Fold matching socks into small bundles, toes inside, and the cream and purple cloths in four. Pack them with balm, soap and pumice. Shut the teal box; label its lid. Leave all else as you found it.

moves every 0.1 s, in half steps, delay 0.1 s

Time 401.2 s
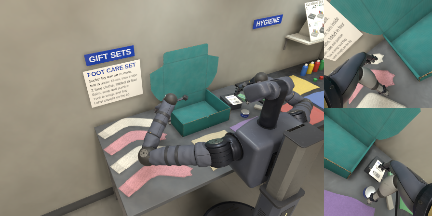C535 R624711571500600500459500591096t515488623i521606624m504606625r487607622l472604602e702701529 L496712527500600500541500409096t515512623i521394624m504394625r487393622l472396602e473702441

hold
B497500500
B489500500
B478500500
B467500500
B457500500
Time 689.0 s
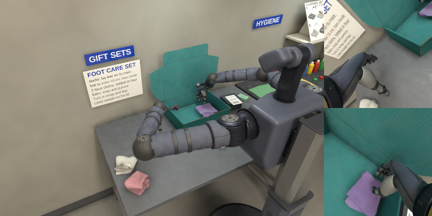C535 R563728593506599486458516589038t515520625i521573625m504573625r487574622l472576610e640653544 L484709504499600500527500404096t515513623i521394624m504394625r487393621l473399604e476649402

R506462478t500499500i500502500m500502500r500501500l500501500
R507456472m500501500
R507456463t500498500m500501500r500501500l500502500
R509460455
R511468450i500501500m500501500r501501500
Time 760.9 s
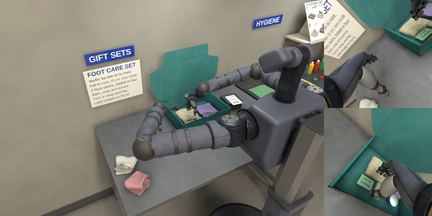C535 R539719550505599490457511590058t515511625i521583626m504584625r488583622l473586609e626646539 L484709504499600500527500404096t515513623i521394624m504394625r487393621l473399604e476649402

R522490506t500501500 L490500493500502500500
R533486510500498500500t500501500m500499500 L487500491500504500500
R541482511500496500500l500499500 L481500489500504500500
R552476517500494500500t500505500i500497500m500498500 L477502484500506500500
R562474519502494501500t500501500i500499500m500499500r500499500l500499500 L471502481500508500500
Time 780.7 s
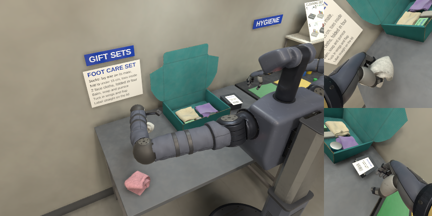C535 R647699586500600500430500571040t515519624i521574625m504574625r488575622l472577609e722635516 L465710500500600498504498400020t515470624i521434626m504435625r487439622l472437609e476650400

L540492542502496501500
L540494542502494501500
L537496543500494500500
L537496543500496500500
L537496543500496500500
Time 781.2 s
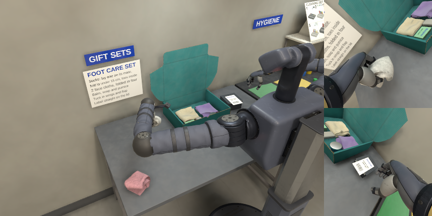C535 R647699586500600500430500571040t515519624i521574625m504574625r488575622l472577609e722635516 L477708513500600499509499400020t515470624i521434626m504435625r487439622l472437609e475652410

L538496541500496500500
L538496541500496500500
L538496541500494500500e502502546
L537496543e503500548
L538498541500496500500e506504547
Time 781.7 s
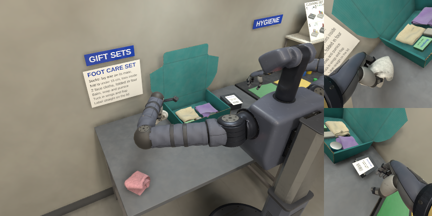C535 R647699586500600500430500571040t515519624i521574625m504574625r488575622l472577609e722635516 L487707524500600498513498401020t515470624i521434626m504435625r487439622l472437609e475653422

L540498542500494500500e508506548
L538500541e510506552
L537500543500496500500e511506550
L539500543502494501500e514502554
L539500543502494501500e517506553
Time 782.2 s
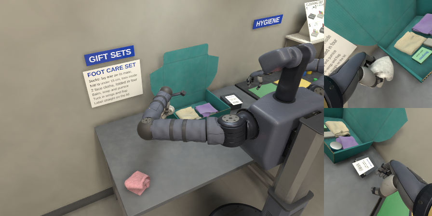C535 R647699586500600500430500571040t515519624i521574625m504574625r488575622l472577609e722635516 L498707536500600498517498402020t515470624i521434626m504435625r487439622l472437609e477655436

L541498544500494500500e518504554
L542502545500494500500
L543502548500494500500
L543502548500494500500
L543502548502492501500
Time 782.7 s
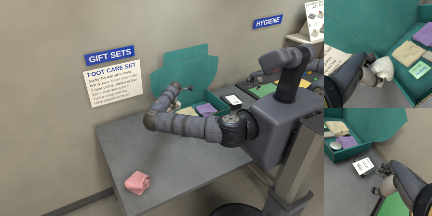C535 R647699586500600500430500571040t515519624i521574625m504574625r488575622l472577609e722635516 L509707549500600498523498403020t515470624i521434626m504435625r487439622l472437609e483656452

L542504547502492501500
L542506545500494500500
L540506542500494500500
L538506541500494500500
L535506537502494501500
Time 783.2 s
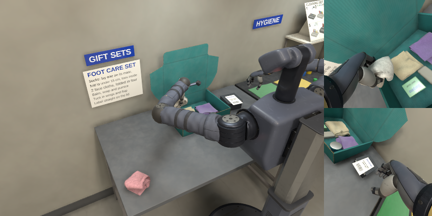C535 R647699586500600500430500571040t515519624i521574625m504574625r488575622l472577609e722635516 L521709562500600498529498404020t515470624i521434626m504435625r487439622l472437609e492658466

L531506533502494501500e532496535
L528508529500494500500
L525516526500496500500
L523528522500496500500
L519542520
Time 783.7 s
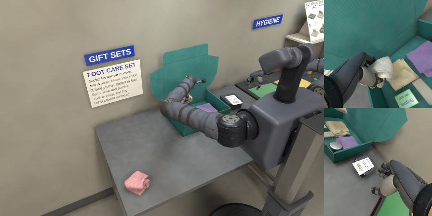C535 R647699586500600500430500571040t515519624i521574625m504574625r488575622l472577609e722635516 L529712571500600498534498406020t515470624i521434626m504435625r487439622l472437609e502659476

L516552517502498501500
L509554509
L504548502
L502544501
L500538500
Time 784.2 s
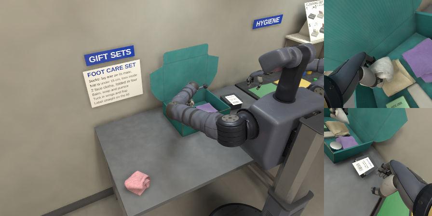C535 R647699586500600500430500571040t515519624i521574625m504574625r488575622l472577609e722635516 L533725575500600498536498407020t515470624i521434626m504435625r487439622l472437609e508666479

L501534498
L498530499500498500500
L498526499e505506503
L500522500
L500516500
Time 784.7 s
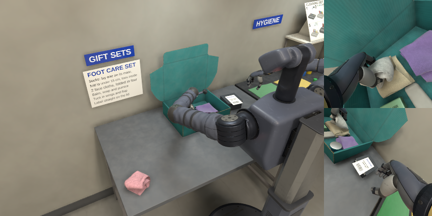C535 R647699586500600500430500571040t515519624i521574625m504574625r488575622l472577609e722635516 L533735575500600498537498407020t515470624i521434626m504435625r487439622l472437609e510670480

L501514498
L500506500
hold
hold
hold
Lt500500501
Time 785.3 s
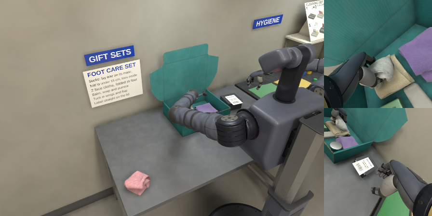C535 R647699586500600500430500571040t515519624i521574625m504574625r488575622l472577609e722635516 L533737575500600498537498407020t515470624i521434626m504435625r487439622l472437609e511671480

Lt500502500i500499499m500498500r500497500l500497500
Lt500505500i500496500m500495500r500492500l500492500
Lt500507500i500495500m500493500r500490499l500491500
Lt500506500i500496500r500492499l500492500
Lr500495500
hold
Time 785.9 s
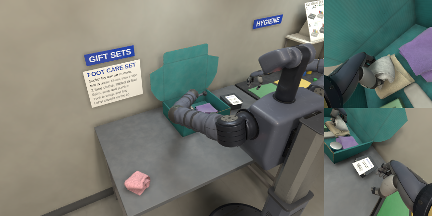C535 R647699586500600500430500571040t515519624i521574625m504574625r488575622l472577609e722635516 L533737575500600498537498407034t515478624i521429625m504429625r487429621l472427610e511671480

hold
Lt500502500i500498500m500498500r500498500l500497500
Lr500498500
hold
hold
Lt500503500i500497500m500497500r500497500l500498500
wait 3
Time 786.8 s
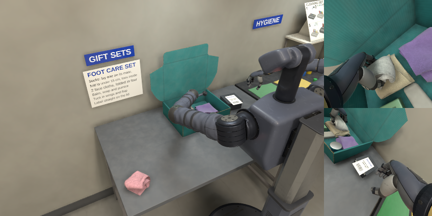C535 R647699586500600500430500571040t515519624i521574625m504574625r488575622l472577609e722635516 L533737575500600498537498407044t515483624i521424625m504424625r487423622l472422610e511671480

Lt500502500i500498500m500498500r500498500l500497500
hold
Lr500498500
hold
Lt500503500i500497500m500497500r500497500l500497500
hold
L501500498
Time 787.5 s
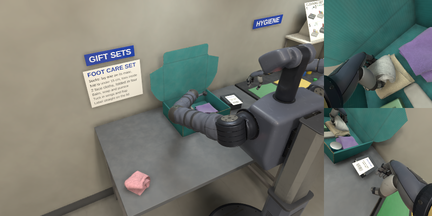C535 R647699586500600500430500571040t515519624i521574625m504574625r488575622l472577609e722635516 L533737575500600498537498407048t515485624i521421625m504421625r487421622l472418610e511671480

hold
Lt501503500i500497500m500498500r500497500l500498500
hold
hold
Lt500501500
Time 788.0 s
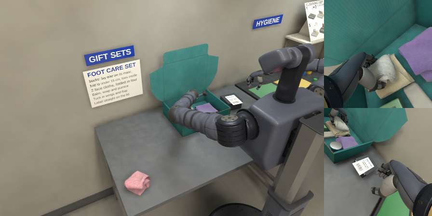C535 R647699586500600500430500571040t515519624i521574625m504574625r488575622l472577609e722635516 L533737575500600498537498407057t515489624i521417625m504418625r487416622l472414610e511671480

Lt500503500i500498500m500497500r500498500l500498500
hold
Lt500502500
hold
Lt500502500i500497500m500497500r500497500l500498499
hold
Lt500502500
hold
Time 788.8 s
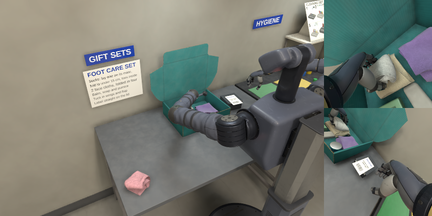C535 R647699586500600500430500571040t515519624i521574625m504574625r488575622l472577609e722635516 L533737575500600498537498407065t515493624i521413625m504413625r487412622l472411609e511671480

Lt500503500i500497500m500498500r500497500l500498500
L500498500
Ll500498500
hold
Lt500503500i499497500m500497500r500498500l500498499
Ll500497499
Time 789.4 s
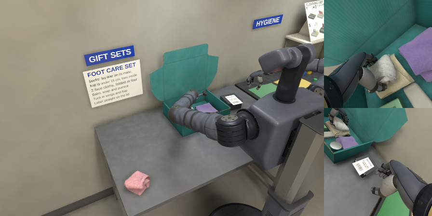C535 R647699586500600500430500571040t515519624i521574625m504574625r488575622l472577609e722635516 L533737575500600498537498407071t515496624i521410625m504410625r487409622l472409609e511671480

Li500498500
hold
Lt500503500i500497500m500497500r500497500l500497499
hold
Lt500502500i500498500
hold
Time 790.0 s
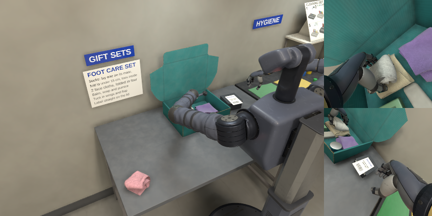C535 R647699586500600500430500571040t515519624i521574625m504574625r488575622l472577609e722635516 L533737575500600498537498407081t515501624i521405625m503406625r487405622l472404607e511671480

Lt500502500i500498500m501497500r501498500l500498499
hold
Lr500498500l500498499
hold
Lt500502500i500497500m500498500r500497500l500496498
hold
Lt500502500
Ll499498499
Lt500503500i500498500m500497500r500498500l499497498
hold
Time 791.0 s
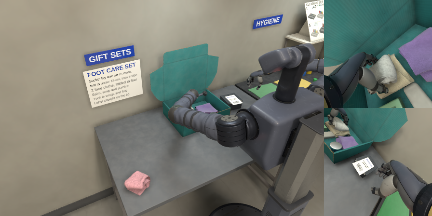C535 R647699586500600500430500571040t515519624i521574625m504574625r488575622l472577609e722635516 L533737575500600498537498407090t515506624i521400625m504401625r488400622l473402606e511671480

hold
hold
Lt500502499i500498499m500498500r500497500l499495497
L499498497
L499498497501502498500i500498500
L500500500t500501500
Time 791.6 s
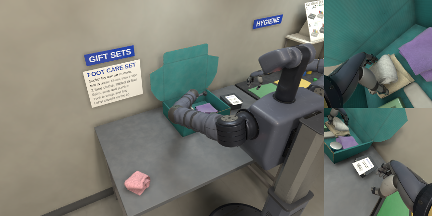C535 R647699586500600500430500571040t515519624i521574625m504574625r488575622l472577609e722635516 L533737575500600498537498407096t515510623i521397624m504397625r488396622l473401605e510671480

L500502500498500499500
hold
hold
hold
Lt500502499i500498499m500497500r500498500l499495497
hold
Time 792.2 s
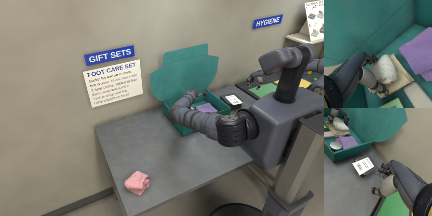C535 R647699586500600500430500571040t515519624i521574625m504574625r488575622l472577609e722635516 L533737575501600498536498407096t515511624i521396625m504397625r488396622l473401605e510671480

hold
Lt500501500
hold
hold
hold
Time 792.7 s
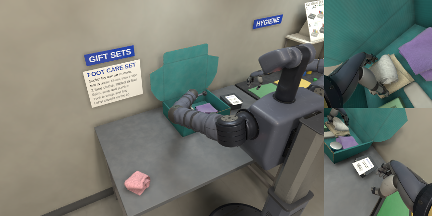C535 R647699586500600500430500571040t515519624i521574625m504574625r488575622l472577609e722635516 L533737575501600498536498407096t515513623i521394624m504394625r488394622l472399604e510671480

hold
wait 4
L501490498
L501480498
L500472500
L500468500502500501500
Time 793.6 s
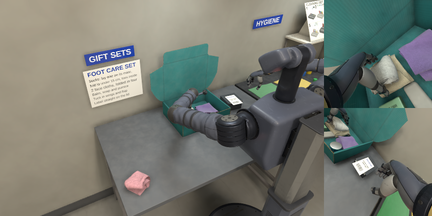C535 R647699586500600500430500571040t515519624i521574625m504574625r488575622l472577609e722635516 L533734574501600498536498407096t515513623i521394624m504394625r488394622l472399604e510670479

L501462498
L499458497
L498450495
L494446490e482470496
L485440477e469464485
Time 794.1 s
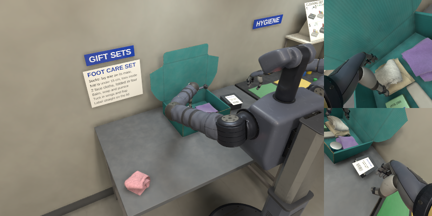C535 R647699586500600500430500571040t515519624i521574625m504574625r488575622l472577609e722635516 L533722574501600499536499407096t515513623i521394624m504394625r488394622l472399604e507666479

L477438464
L470452456500498500500
L468472451
L467486448500496500500
L464494447500494500500
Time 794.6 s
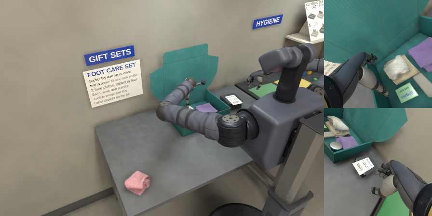C535 R647699586500600500430500571040t515519624i521574625m504574625r488575622l472577609e722635516 L526710563500600499538499407096t515513623i521394624m504394625r488394622l472399604e496659470

L461498443498494499500
L461498439498494499500e462492446
L458498435500494500500e461490439
L457498432500494500500e465494436
L456500430500494500500e467496431
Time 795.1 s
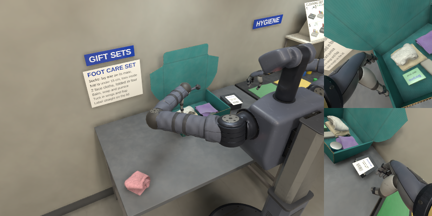C535 R647699586500600500430500571040t515519624i521574625m504574625r488575622l472577609e722635516 L515709546500600500543500410096t515513623i521394624m504394625r488394622l472399604e485658455

L455500429500494500500e471494428
L455500429500494500500e475494428
L456500427500494500500e479492425
L456500427498494499500e481486421
L456500427498494499500
